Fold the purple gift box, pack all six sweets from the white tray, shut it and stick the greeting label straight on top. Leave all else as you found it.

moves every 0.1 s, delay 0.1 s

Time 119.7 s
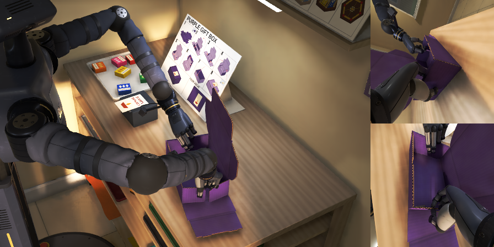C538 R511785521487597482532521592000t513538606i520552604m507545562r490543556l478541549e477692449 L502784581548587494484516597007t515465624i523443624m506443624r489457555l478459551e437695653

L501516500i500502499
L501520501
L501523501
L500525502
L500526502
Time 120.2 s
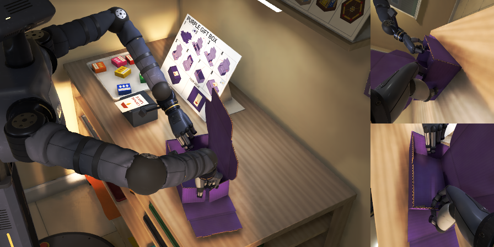C538 R511785521487597482532521592000t513538606i520552604m507545562r490543556l478541549e477693449 L502785581550587493485517597007t515466624i523444624m507444623r489457555l478459551e437697653

hold
hold
L500520502
L501514501
L501508500
L501503499
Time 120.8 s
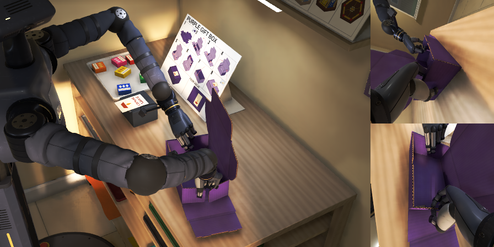C538 R511785520487597482532521592000t513538606i520552604m507545562r490543556l478541549e477693449 L502785581549587493484516597007t515465624i523444624m507444623r490456555l478459551e437696653

R499512497498499505500 L502501498
R498511497498499506500 L502500498t501488496i500503499m499503499
R497511497497499507500
R496511497497500507500
Li499503499
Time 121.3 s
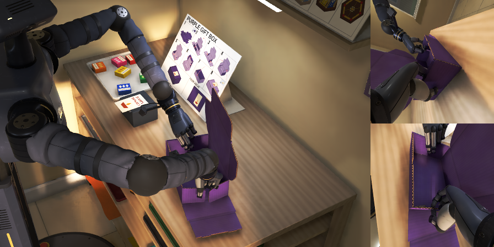C538 R511785520484597482531522592000t513538606i520552604m507545562r490543556l478541549e477693449 L502784581548588494484516597006t515465624i523444624m506444624r490457556l478459551e437694653

hold
hold
L502504499
L502509499
L501512499
L501516500
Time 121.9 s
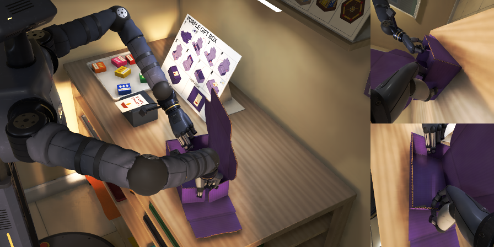C538 R510785520483597481531523592000t513538606i520552604m507545562r490543556l478541549e477693449 L502784581548587493484516597006t515465624i523445624m506444624r489457556l478459551e437695653

L501519501
L500522502
L500523502
hold
R498512498498499504500
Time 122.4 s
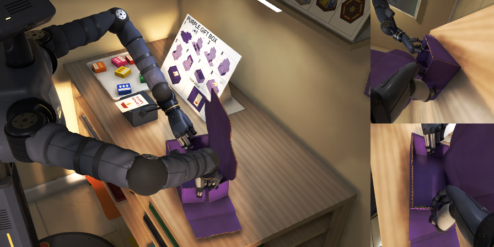C538 R510785520483597481531523592000t513538606i520552604m507545562r490543556l478541549e477693449 L502785581549587493485516597006t514465624i523445624m506445623r490456556l478459551e437697653

hold
hold
R498512500 L501520501
R497512502 L501519501
R497512504
R496512506
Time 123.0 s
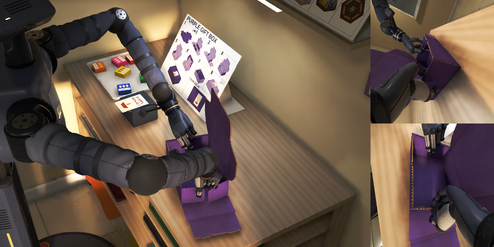C538 R510785521483597481531523592000t513538606i520552604m507545562r490543556l478541549e477693449 L502785581549587493484516597006t514465624i523445624m506445623r490456555l478459551e437697653

R496512507i503486492
R497512506
R498512505
R498512503
R499512501
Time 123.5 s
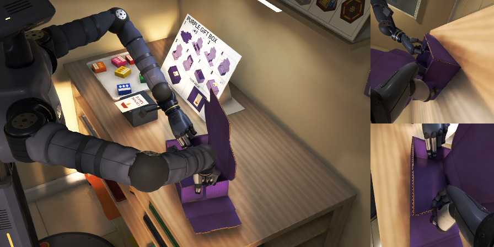C538 R508785525482597481531524592000t511538606i520552604m507545562r489544557l478541549e478693452 L502785581549587493484516597006t514465624i523445624m506445623r490456555l478459551e437697653

hold
hold
R500509499 L501515501
R500507499t507516490i502489493l500500501 L501511500t502491498i500502500
R500506499t503506497i501496498 L501511500t501497500i500501500m500501500r500500501
Rt500499500i500501500l501500500 Lt500501500i500499500m500499500r500500501
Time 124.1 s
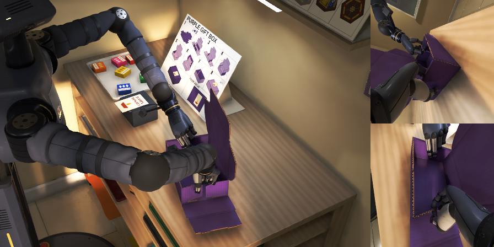C538 R508785525482596481531524592000t511538606i520552605m507545562r489544557l478541549e478693452 L502785581548587494484516597006t514465624i523445624m506444624r490456556l478459551e437696653

Rt500497500i500502500l501500500 Lt500502500i500498500m500498500r500500501
Rt500496500i499504500 Lt500503500i500496500m500496500
Rt500495500i499505500 Lt500504500i500495500m500495500r500500501
Rt503492501i498509502m500499505r500498505l500499505 Lt501506500i500492501m500492501r500501502l501501504
Rt505493501i498509503m500499506r500499505l501499509 Lt501504500i500493501m500493501r500502506l500501503
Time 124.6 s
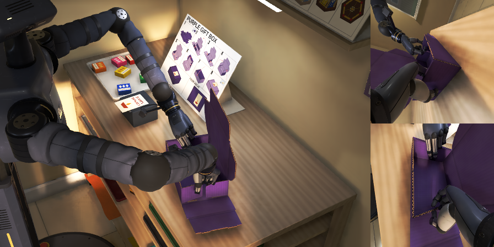C538 R508785525481596480530525592001t510534606i519556605m507545562r490543556l478541548e478693452 L502785580549587493484517597014t514470624i523441624m506441624r490456555l478459551e437697653

Rt506496500m500501507r500499507l500501510 Li501495501m500495501r500503511l501502506
Ri499504501m500500506r500500507l501501511 Li501497500m500497501l500500503
R503505498t503496500i499505500m500500505r500499506l500501509 Lr500501509l500500503
R504489497t502496500m500499504r500499506l500501508e499492498 Li500499500r500501509l501500502
R506471496499499503500t502495500i500504500r501498505l499502507e497484494 Lr500500510l501500502
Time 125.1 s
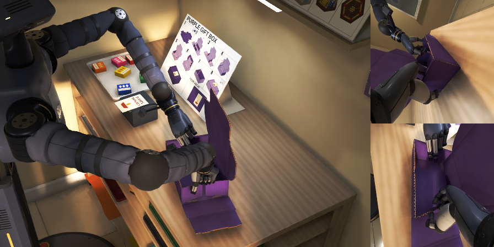C538 R507784525482596481531524592013t516527606i517566607m507544572r490542565l479538559e478692452 L502785581549587493484517597025t515474624i524433625m506433625r490460561l478460557e436697654

R509465491503496501500t500496500i499504500r500498502l500501501e492486484 L501512500r500500511
R511473485507494500500t499496500i499505500r500500499l500500499 L500511501t500502500i500498500m500498500r500499512l500500501
R516484479510491499500r500500496l500499496 L501505500r500498512
R519494475512490498500t499497500i500504500r500500498l500500498 L502496498t500504500i500496500m500496500r500497511
R519500473513489497500i500502500r500500498l500500498 L503478497501500504500t500506500i500494500m500494500l501501501
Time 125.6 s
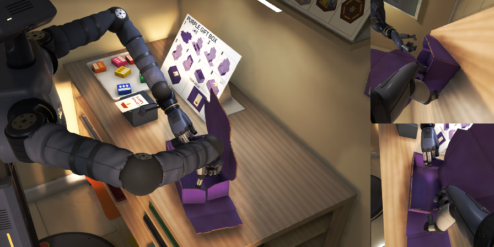C538 R512770519484598487522516596023t517520606i516573607m507544574r490541568l479540562e474689443 L502784581549587493484517597028t515475624i524432625m506431625r490461569l478460559e436696654

R517500473513489497500t500498500i500503500 L503458494499501505500t500504500i500496500m500496500r500498502
R514502474512489497500 L503454483497501506500t500508500i500493500m500493500r500500494e516440472
R513505474512489497500t500499500 L506463471495501507500t500504500i500497500m500497500r500501491e519453465
R513511474513488496500l501499499 L510476459493501507500t500508500i500492500m500492500e521474464
R513515474513489496500 L512485454491502506500t500503500i500497500m500497500e521493468
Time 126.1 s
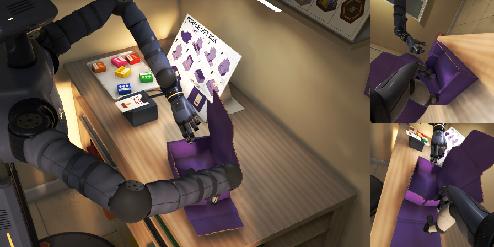C538 R520770506490599507503493600027t517518606i516577607m507544574r490540566l478540560e468701434 L504767574541591488484520597045t515483624i524424625m506423625r490459570l479461560e442673644

R511518475513489497500 L512492451490502506500t501507500i500493500m500493500e520506472
R509518476513489497500e500528510 L512497451491502506500t501503500i500497500m500497500e520514472
R507523478512490497500e502534516 L512508452491502506500t500506500i500494500m500494500e521524471
R507528482510492497500e504535523 L513517454490502506500t500503500i500497500m500497500e520535473
R504530490507495499500e504530525 L513524455490502506500t500506500i500494500m500494500e517545475
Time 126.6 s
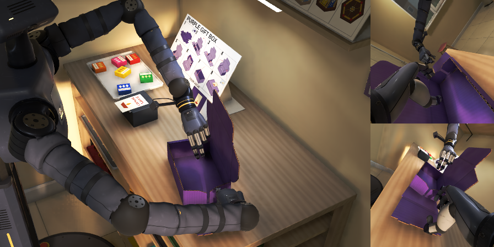C538 R526779494492595529483470594028t517517606i516577607m507544574r490540566l479539560e467715437 L510764548529592473484533593059t515490624i524416625m506416625r490460567l479461560e453676627

R501526497504498500500e503523521 L513525458491502505500t500503500i500497500m500497500e513548476
R499515500e501513511 L510521466493501504500t500504500i500496500m500496500e509542479
R499505500 L507515476495500502500e505532484
L503508487497500501500
hold
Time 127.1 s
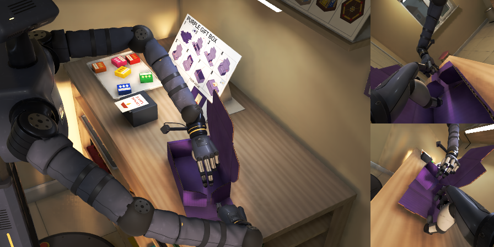C538 R527789491492593536478463590028t517517606i516577607m507544574r490540566l479539560e468725446 L515774527520589459483544588071t515496624i524410625m506410625r490460567l479461560e460696614

hold
hold
hold
hold
R499499499 L499500501
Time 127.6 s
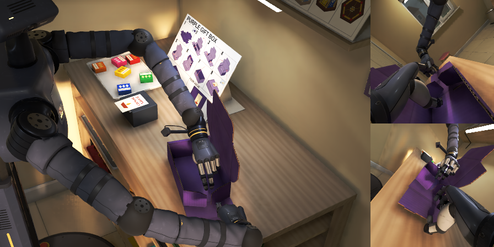C538 R527789491492593536478463590028t517517606i516577607m507544574r490540566l479539560e468725446 L515775526519589458483545588071t515496624i524410625m506410625r490460567l479461560e460697613

R498498499 L498499501
hold
hold
hold
R503499497498499500500 L503506495
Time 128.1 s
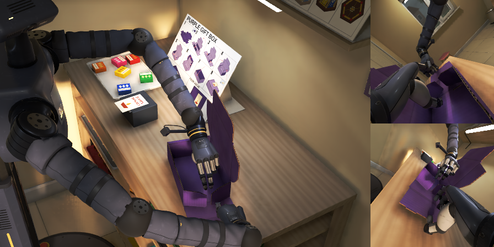C538 R526789491492593536478463590028t517517606i516577607m507544574r490540566l479539560e468724445 L515775526519589458483545588071t515496624i524410625m506410625r490460567l479461560e460697614

R505499493497499500500 L505512490e501518491
R505502494496500499500 L504516491500499500500e499523495
R502505497496500499500 L503516497e498520498
R500504499497500499500 L501515499e497517499
L499514501e499514497
